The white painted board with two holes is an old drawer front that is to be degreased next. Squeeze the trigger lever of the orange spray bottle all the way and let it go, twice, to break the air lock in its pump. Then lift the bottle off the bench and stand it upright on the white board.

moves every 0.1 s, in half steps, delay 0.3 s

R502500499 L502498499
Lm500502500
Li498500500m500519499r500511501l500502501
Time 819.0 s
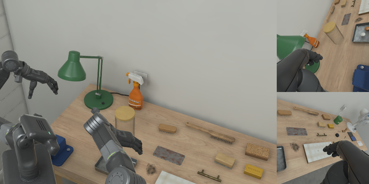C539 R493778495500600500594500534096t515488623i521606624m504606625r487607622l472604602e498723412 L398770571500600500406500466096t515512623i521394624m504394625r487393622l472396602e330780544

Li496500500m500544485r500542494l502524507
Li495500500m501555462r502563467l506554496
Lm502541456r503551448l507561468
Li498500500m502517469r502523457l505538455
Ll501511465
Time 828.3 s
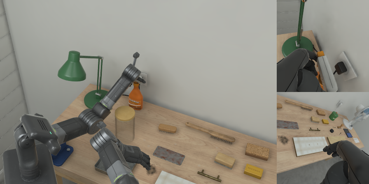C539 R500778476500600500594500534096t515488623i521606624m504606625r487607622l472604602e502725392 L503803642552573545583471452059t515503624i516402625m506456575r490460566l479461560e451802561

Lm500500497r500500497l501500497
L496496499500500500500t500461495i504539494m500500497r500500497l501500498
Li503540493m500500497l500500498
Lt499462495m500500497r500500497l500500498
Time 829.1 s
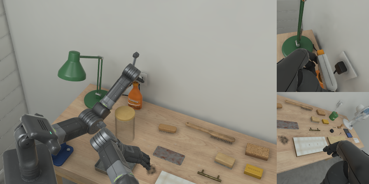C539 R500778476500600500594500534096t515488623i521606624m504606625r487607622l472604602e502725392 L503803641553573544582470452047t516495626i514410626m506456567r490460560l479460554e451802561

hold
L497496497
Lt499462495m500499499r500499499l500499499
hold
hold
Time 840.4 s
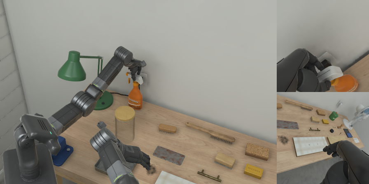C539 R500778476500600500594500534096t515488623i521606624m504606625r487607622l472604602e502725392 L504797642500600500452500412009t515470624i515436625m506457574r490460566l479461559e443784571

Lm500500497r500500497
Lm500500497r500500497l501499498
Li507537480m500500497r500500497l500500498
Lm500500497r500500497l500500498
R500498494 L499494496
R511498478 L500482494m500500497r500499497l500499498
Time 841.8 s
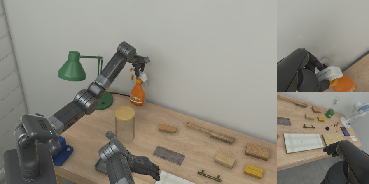C539 R510778462500600500594500534096t515488623i521606624m504606625r487607622l472604602e503731375 L510784633501600500450501413008t515469624i515437625m507456563r490458557l478459552e448779569

L556472404500516500500
L556476400500518500500e532492470
L557478396500518500500
L554482397500518500500
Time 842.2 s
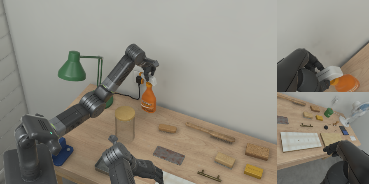C539 R512778460500600500594500534096t515488623i521606624m504606625r487607622l472604602e503732373 L523777612501600500441500419008t515469624i515437625m507455562r490458556l478458551e457778561

L554486397500518500500
L552488399500518500500
L550490396498518499500
L547490395498518499500
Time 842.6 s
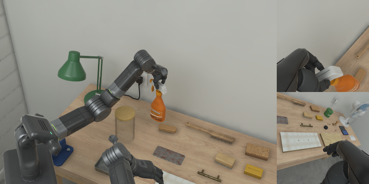C539 R512778460500600500594500534096t515488623i521606624m504606625r487607622l472604602e503732373 L535774592500600500431500427008t515469624i515437625m507455562r490458556l478458551e464778554

L547492395500518500500
L545494393500518500500
L541496393500518500500
L537498392498518499500
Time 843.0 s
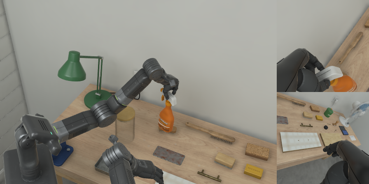C539 R512778460500600500594500534096t515488623i521606624m504606625r487607622l472604602e503732373 L545774574500600500424500435008t515469624i515437625m507455562r490458556l478458551e469777547

L535498393498518499500
L533500393500518500500
L529504392501518498500
L525506391501518498500e513502458
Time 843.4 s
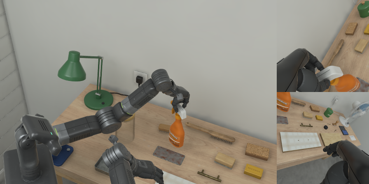C539 R512778459500600500594500534096t515488623i521606624m504606625r487607622l472604602e503732373 L555774549500600499415500447008t515469624i515437625m507455562r490458556l478458551e476777534

L519508389500516500500e507494471
L512510391498514499500e505488483
L508514392498514499500e503492482
L500518404498510499500e504494487
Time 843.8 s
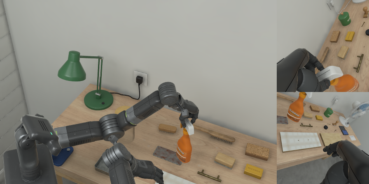C539 R512778459500600500594500534096t515488623i521606624m504606625r487607622l472604602e503732373 L561776530500600500410500457008t515469624i515437625m507455562r490458556l478458551e479777526

L495520415500508500500e500496494
L491522434e501498498
L490520449e499504498
L490518470e499504502
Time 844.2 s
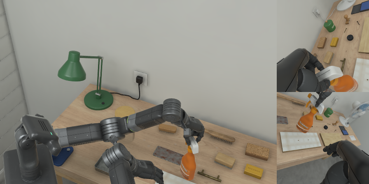C539 R512778459500600500594500534096t515488623i521606624m504606625r487607622l472604602e503732373 L563779508500600500406500466008t515469624i515437625m507455562r490458556l478458551e480776523

L492516485498500499500e498506506
L495508496e498504506
Le500500500
hold
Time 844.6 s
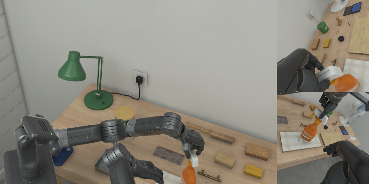C539 R512778459500600500594500534096t515488623i521606624m504606625r487607622l472604602e503732373 L562786496500600500406500467008t515469624i515437625m507455562r490458556l478458551e480777523

hold
hold
hold
hold
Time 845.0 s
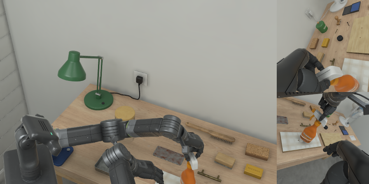C539 R512778459500600500594500534096t515488623i521606624m504606625r487607622l472604602e503732373 L562787496500600500406500467008t515469624i515437625m507455562r490458556l478458551e479777523

R493498504 L494496505
R493496504
R493496504
hold
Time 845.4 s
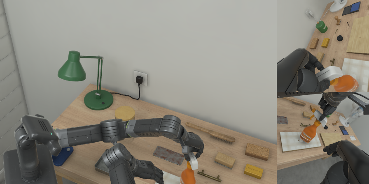C539 R512778459500600500594500534096t515488623i521606624m504606625r487607622l472604602e503732373 L562787496500600500406500467008t515469624i515437625m507455562r490458556l478458551e479777523

hold
hold
L496500501
L496506501
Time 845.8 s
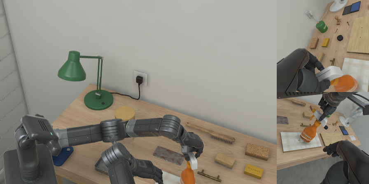C539 R511778460500600500594500534096t515488623i521606624m504606625r487607622l472604602e503732373 L562787496500600500406500467008t515469624i515437625m507455562r490458556l478458551e479778524

L497512503
L497514503
L498514501
L496510501
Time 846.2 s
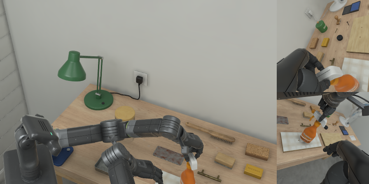C539 R511778460500600500594500534096t515488623i521606624m504606625r487607622l472604602e503732373 L562788496500600500406500467008t515469624i515437625m507455562r490458556l478458551e479779524

L496504501
L498500501
hold
hold
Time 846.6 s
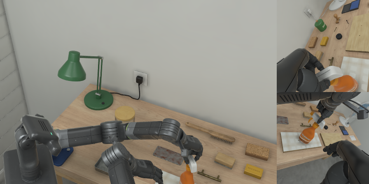C539 R511778460500600500594500534096t515488623i521606624m504606625r487607622l472604602e503732373 L562792496500600500406500467008t515469624i515437625m507455562r490458556l478458551e479782525

hold
L498500501t504472488i506529487
Lt501490497i501511497
L495500503t500501500i500499500
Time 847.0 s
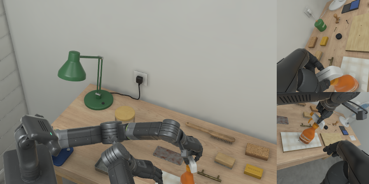C539 R511778460500600500594500534096t515488623i521606624m504606625r487607622l472604602e503732373 L562792496500600500406500467008t515469624i515437625m507455562r490458556l478458551e479782525

Lt500501500i500499500
Lt500501500i500498500
Lt500502500i500498500
L498498501t500506500i500495500m500501502r500501501l500501501
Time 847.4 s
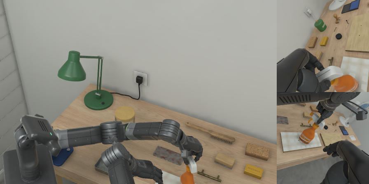C539 R511778460500600500594500534096t515488623i521606624m504606625r487607622l472604602e503732373 L562792496501600500405500467011t515471624i515435625m507455562r490458556l478458551e479782525

Lt500511500i500490500m500501505r500503503l500500503
Lt500509500i500492500m500501506r500502506l500501504
Lt500505500i500496500m500500506l501502506
Lm500500506
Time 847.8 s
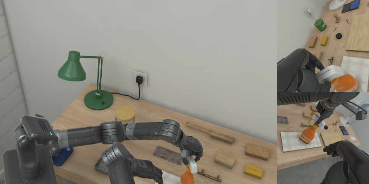C539 R511778460500600500594500534096t515488623i521606624m504606625r487607622l472604602e503732373 L562793496500600500406500467017t515475624i515431625m507455564r490458556l478458552e479782525

Lm500501505r500500502l500500502
Lr500500502l500500502
Lr500500502
Lr500500502l501501502
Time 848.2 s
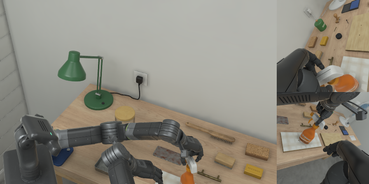C539 R511778460500600500594500534096t515488623i521606624m504606625r487607622l472604602e503732373 L562793496500600500406500467027t515482624i515425625m507456572r490460562l478460558e479782525

Lr500500502
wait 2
L496480501t500506500i500494500
L494458500t500511500i500488500
L484434497t500516500i500484500e502452499
L473424492t500518500i500483500e498440508
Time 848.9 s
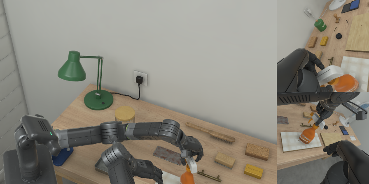C539 R511778460500600500594500534096t515488623i521606624m504606625r487607622l472604602e503732373 L562793496500600500406500467026t515482624i515425625m507457574r490460566l479461560e479782525

L455424489t500518500i500483499m500500501e491438522
L444438485t500514499i500487498e486444531
L448462486e487458529
L457478489t500503499e489474522
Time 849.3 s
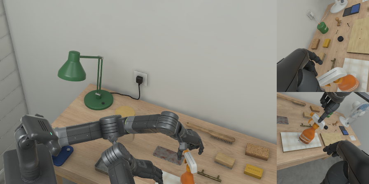C539 R511778460500600500594500534096t515488623i521606624m504606625r487607622l472604602e503732373 L558780495501600500406500467055t515501624i515405626m507457574r490460566l479461560e479774525

L475492494e494490513
Le499494502
L498500501
hold
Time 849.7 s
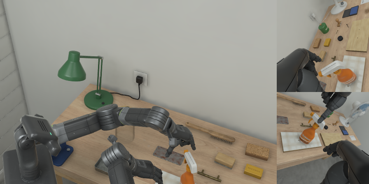C539 R511778460500600500594500534096t515488623i521606624m504606625r487607622l472604602e503731373 L549772492501600500406501467070t515512623i515397625m507457574r490460566l479461560e476765531

hold
hold
hold
hold
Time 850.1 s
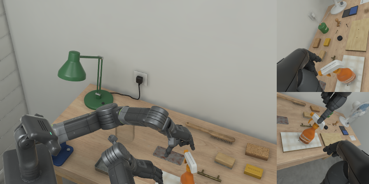C539 R511778460500600500594500534096t515488623i521606624m504606625r487607622l472604602e503731373 L549773492500600500406500467070t515512623i515397625m507457574r490460566l479461560e476765531

hold
hold
hold
hold
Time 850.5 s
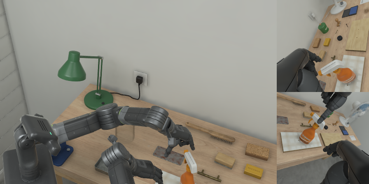C539 R511778460500600500594500534096t515488623i521606624m504606625r487607622l472604602e503731373 L549773492500600500406500467070t515512623i515397625m507457574r490460566l479461560e476765531

hold
hold
hold
hold
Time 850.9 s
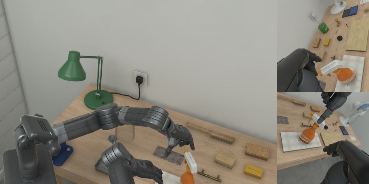C539 R511778460500600500594500534096t515488623i521606624m504606625r487607622l472604602e503731373 L549773492500600500406500467070t515512623i515397625m507457574r490460566l479461560e476765531

done
